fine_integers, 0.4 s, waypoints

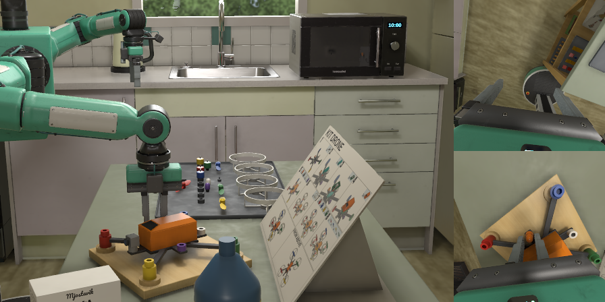R 335 -706 863, -1 0 -100, 99 -10 -1, 23. L 417 276 1024, 0 0 -100, 0 -100 0, 110. Base. Camera 157 -2013 1341, 24 94 -24, 97 -25 -1
33532,-70566,86300,-23241,-21030,81,2264,41713,27609,102361,-31415,-9,38,11000,0,0,0

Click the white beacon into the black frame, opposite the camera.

33780,-69598,90300,-23303,-20933,33,2664,41752,27596,102308,-31423,-9,26,11000,-8,14,2
